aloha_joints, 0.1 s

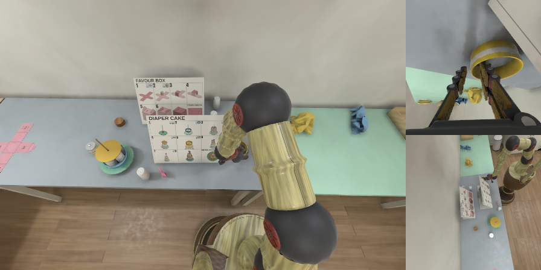R joints -34 25 32 114 85 -37 -13, 506 125 900, 48 -40 -78, 64 77 0, 31. Torso joints 303. Base. Camera 42 218 1779, 49 17 -85, 33 -94 0
[-0.600, 0.443, 0.560, 1.986, 1.480, -0.645, -0.234, 0.23, 0.303, 0.000, 0.000, 0.000]

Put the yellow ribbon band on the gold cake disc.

[-0.591, 0.449, 0.568, 1.976, 1.459, -0.644, -0.221, 0.00, 0.303, 0.000, 0.000, 0.000]
